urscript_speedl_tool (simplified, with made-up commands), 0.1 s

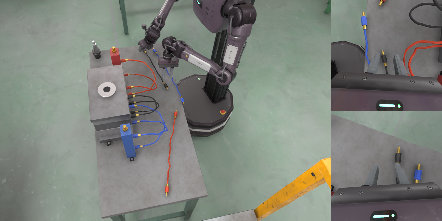R -134 1281 1290, -37 88 29, 77 11 63, 38. L 27 1242 1018, -4 91 -42, -98 -12 -18, 32. Base. Camera 1348, 1 85 53, 100 -1 0

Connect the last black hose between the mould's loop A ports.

right: speedl(in_tool([0.054, 0.084, 0.056, -0.44, -0.09, 0.32]), a=5)
right: rq_move(166)
left: speedl(in_tool([-0.087, -0.012, 0.098, 0.19, 0.20, -0.77]), a=5)
left: rq_move(189)
set_base([0.000, 0.000, 0.00])
